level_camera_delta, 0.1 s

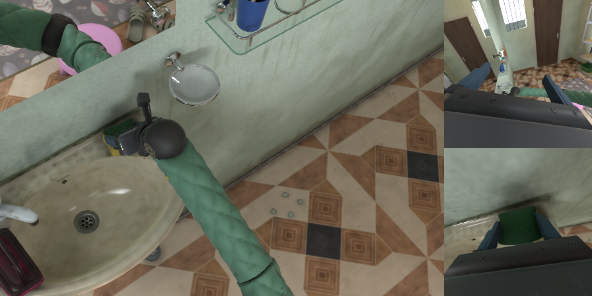R -132 1154 690, -49 72 49, 79 13 60, 72. L -274 597 310, 85 7 53, 45 42 -79, 110. Camera 2083, 8 87 50, 100 -9 0

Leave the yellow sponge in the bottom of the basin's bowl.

R485502498500500500498 L501500500
